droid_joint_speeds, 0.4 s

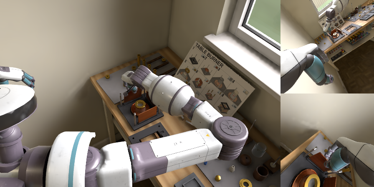R joints 101 77 -83 123 60 -49 16, 660 -330 108, 18 -16 -97, 81 58 5, 0, tips 21 48 152, 33 66 154, 7 65 154. L joints 67 47 -15 137 85 -98 5, 501 170 257, 1 0 -100, -49 87 0, 58, tips 21 -19 153, 30 -97 154, 6 -97 155. Torso joints 452. Base. Camera -247 -382 1100, 66 1 -75, 1 -100 0

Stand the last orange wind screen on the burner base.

[-0.01, 0.00, 0.00, 0.00, -0.01, 0.01, 0.00, 1.00, -0.003, 0.000, -0.002, 0.000, 0.000, 0.000, 0.000, 0.000, 0.000, 0.00, 0.00, 0.00, 0.00, 0.00, 0.00, 0.00, 0.51, 0.000, 0.000, 0.000, 0.000, 0.000, 0.000, 0.000, 0.000, 0.000, 0.000, 0.000, 0.000, 0.000]
